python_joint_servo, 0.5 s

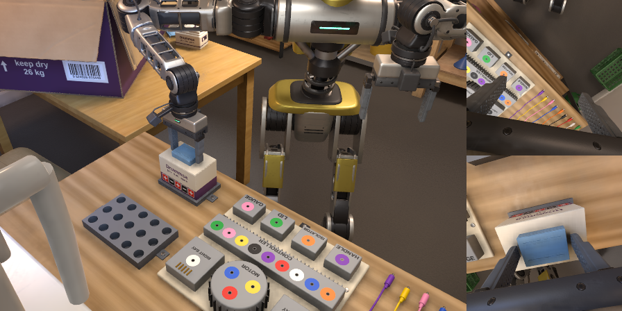R joints 79 92 -94 130 -100 78 73, 294 -360 119, 1 -1 -100, -56 -83 0, 78. L joints 111 33 -89 105 110 -98 74, 391 99 323, 0 0 -100, 0 100 0, 110. Torso joints 420. Base. Camera 1165 -178 797, -79 -5 -62, -8 100 1
right.servo_j([1.379, 1.602, -1.645, 2.265, -1.752, 1.357, 1.278])
right.gripper.move(0.078)
left.servo_j([1.934, 0.574, -1.546, 1.833, 1.925, -1.702, 1.288])
left.gripper.move(0.110)
torso.move(0.420)
base.move(0.000, 0.000, 0.000)

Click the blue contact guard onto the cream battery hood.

right.servo_j([1.438, 1.629, -1.558, 2.292, -1.654, 1.469, 1.263])
left.servo_j([1.934, 0.575, -1.546, 1.834, 1.925, -1.701, 1.288])
